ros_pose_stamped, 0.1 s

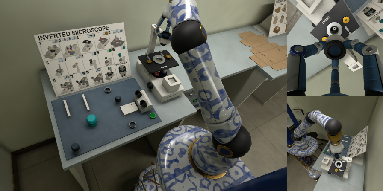R 599 -77 297, 3 1 -100, 94 33 3, 41, tips 0 -29 146, 25 14 146, -25 14 146. Base. Camera 11 409 754, 50 -37 -78, -44 -89 14
pose: {position: {x: 0.5991, y: -0.0775, z: 0.2970}, orientation: {x: 0.579, y: 0.815, z: 0.014, w: 0.009}}
gripper: {position: 0.0415}
thumb: {thumb_x: 0.0000, thumb_y: -0.0285, thumb_z: 0.1459}
index: {index_x: 0.0253, index_y: 0.0140, index_z: 0.1462}
middle: {middle_x: -0.0249, middle_y: 0.0144, middle_z: 0.1458}
base: {forward: 0.0000, left: 0.0000, turn_left: 0.000}

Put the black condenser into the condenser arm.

pose: {position: {x: 0.5993, y: -0.0771, z: 0.2969}, orientation: {x: 0.579, y: 0.815, z: 0.014, w: 0.009}}
gripper: {position: 0.0295}
thumb: {thumb_x: 0.0000, thumb_y: -0.0271, thumb_z: 0.1449}
index: {index_x: 0.0228, index_y: 0.0126, index_z: 0.1452}
middle: {middle_x: -0.0230, middle_y: 0.0128, middle_z: 0.1449}
